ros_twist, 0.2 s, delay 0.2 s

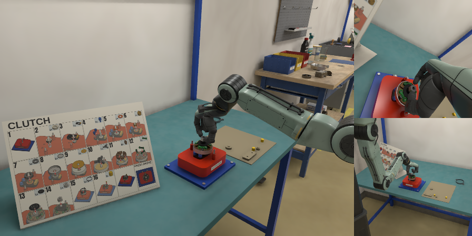R 593 180 121, 0 -1 -100, 99 -11 0, 13, tips 22 33 128, 23 78 131, 8 52 84, -13 48 75. Base. Camera -148 694 587, 81 -43 -39, -46 -89 3

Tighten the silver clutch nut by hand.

twist: {linear: {x: 0.003, y: 0.002, z: 0.000}, angular: {x: -0.04, y: 0.01, z: 1.13}}
gripper: {position: 0.012}
thumb: {thumb_x: 0.000, thumb_y: 0.000, thumb_z: 0.000}
index: {index_x: 0.000, index_y: 0.000, index_z: 0.000}
middle: {middle_x: 0.000, middle_y: 0.000, middle_z: 0.000}
ring: {ring_x: 0.000, ring_y: 0.000, ring_z: 0.000}
cmd_vel: {linear: {x: 0.000, y: 0.000}, angular: {z: 0.00}}
